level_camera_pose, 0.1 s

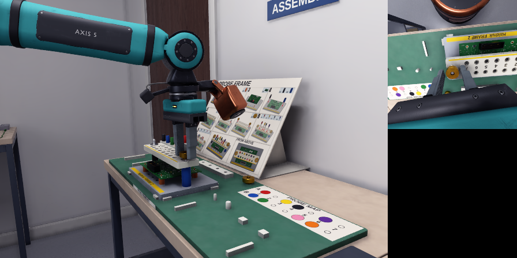R -24 160 672, 0 100 0, -58 0 81, 38. Camera 265, -1 16 99, 100 3 0
R494540418500600500442500581038

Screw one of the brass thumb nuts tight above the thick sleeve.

R494540418500600500405500531038
